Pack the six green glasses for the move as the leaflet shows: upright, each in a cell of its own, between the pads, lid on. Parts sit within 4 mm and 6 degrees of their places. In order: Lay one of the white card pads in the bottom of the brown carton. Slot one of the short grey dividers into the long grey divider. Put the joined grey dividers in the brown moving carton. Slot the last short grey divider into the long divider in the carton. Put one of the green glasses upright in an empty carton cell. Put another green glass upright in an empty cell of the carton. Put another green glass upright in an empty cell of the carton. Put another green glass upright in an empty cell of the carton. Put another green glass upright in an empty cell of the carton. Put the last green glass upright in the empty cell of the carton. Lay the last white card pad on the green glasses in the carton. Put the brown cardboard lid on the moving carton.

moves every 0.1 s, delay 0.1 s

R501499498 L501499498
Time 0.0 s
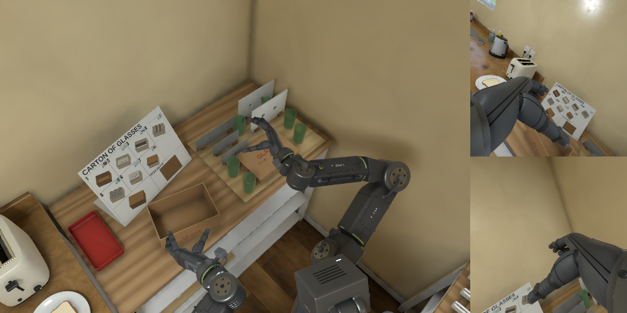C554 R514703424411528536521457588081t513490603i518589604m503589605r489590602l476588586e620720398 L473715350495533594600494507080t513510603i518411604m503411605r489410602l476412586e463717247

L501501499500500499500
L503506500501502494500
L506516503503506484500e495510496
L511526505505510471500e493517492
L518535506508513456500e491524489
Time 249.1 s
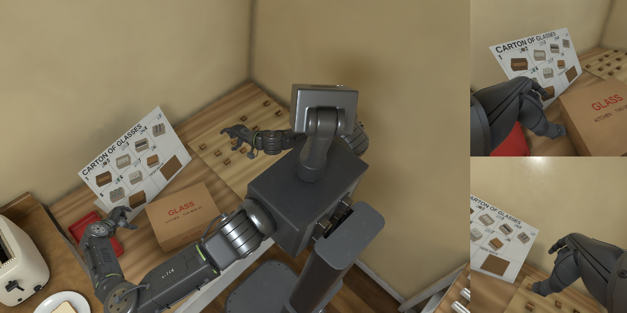C554 R498759467446581521443446562042t512502604i513577605m505537562r492534555l482532550e607742466 L413779392552582523545497411041t513497604i512424605m506463562r492466555l482467550e442719305

R505480535520495503500
R505483530518496502500
R504487522513497502500
R503490515510498501500
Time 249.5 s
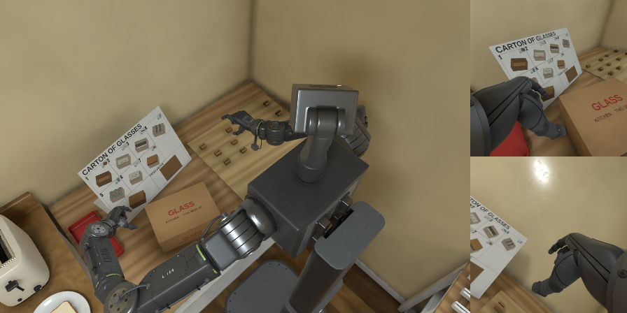C554 R499753479442573536441432544042t512502604i513577605m505537562r492534555l482532550e612735469 L414779392552582523545497411041t513497604i512424605m506463562r492466555l482467550e442719305

R502494509
hold
hold
hold
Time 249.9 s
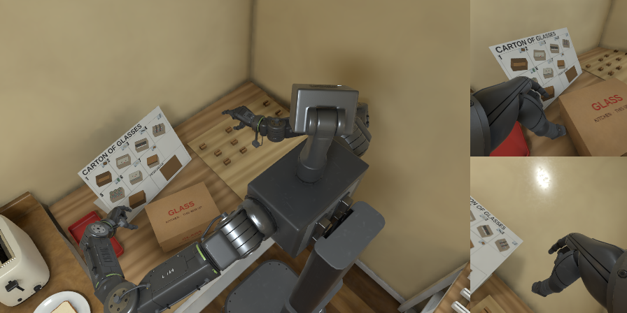C554 R500751482441571539441429539042t512502604i513577605m505537562r492534555l482532550e614733470 L414779392552582523545497411041t513497604i512424605m506463562r492466555l482467550e442719305

hold
hold
hold
hold
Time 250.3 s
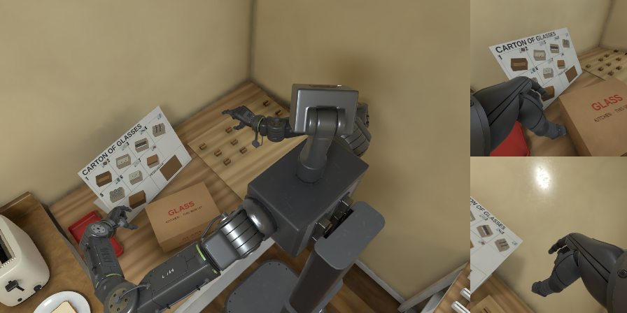C554 R500751482441571540441429539042t512502604i513577605m505537562r492534555l482532550e614733470 L414779392552582523545497411041t513497604i512424605m506463562r492466555l482467550e442719305

hold
hold
hold
hold
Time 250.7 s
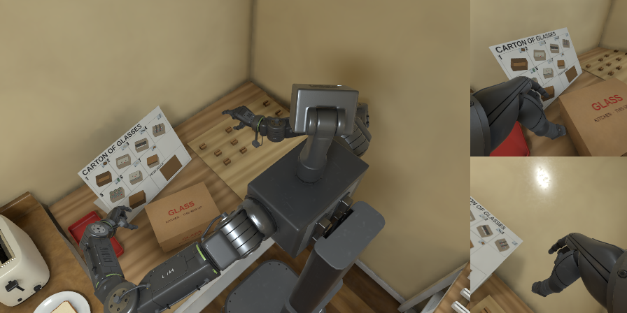C554 R500751482441571540441429539042t512502604i513577605m505537562r492534555l482532550e614733470 L414779392552582523545497411041t513497604i512424605m506463562r492466555l482467550e442719305

done
